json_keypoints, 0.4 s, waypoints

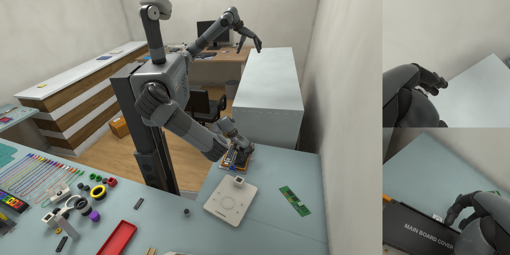R 408 94 45, -2 0 -100, 92 -38 -2, 30, tips 16 15 111, 27 78 111, 6 45 64, -13 42 57. L 428 457 525, 0 0 -100, -100 0 0, 96, tips 17 13 122, 29 -106 123, 6 -107 125, -18 -107 121. Base. Camera 386 -788 877, -24 78 -58, 97 20 -12
{"right": {"points": [410.7, 93.3, 165.3, 385.1, 103.1, 45.8, 431.2, 84.1, 44.8], "thumb": [16.4, 14.8, 110.9], "index": [26.7, 77.6, 110.7], "middle": [5.6, 44.7, 64.1], "ring": [-13.5, 41.9, 57.4]}, "left": {"points": [428.5, 456.7, 644.9, 370.4, 456.7, 524.9, 486.4, 456.6, 524.8], "thumb": [16.9, 12.7, 121.9], "index": [29.1, -106.0, 123.5], "middle": [5.6, -106.9, 124.6], "ring": [-18.0, -107.0, 121.0]}, "base": [0.0, 0.0, 0.000]}

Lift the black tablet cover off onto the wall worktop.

{"right": {"points": [435.4, 96.8, 189.6, 417.5, 102.6, 69.7, 450.1, 89.2, 69.4], "thumb": [19.9, 45.1, 99.2], "index": [24.8, 50.1, 96.7], "middle": [5.6, 44.6, 64.0], "ring": [-13.3, 41.5, 57.7]}, "left": {"points": [427.3, 456.7, 644.4, 369.2, 456.8, 524.4, 485.2, 456.6, 524.4]}, "base": [-0.1, 0.0, 0.000]}
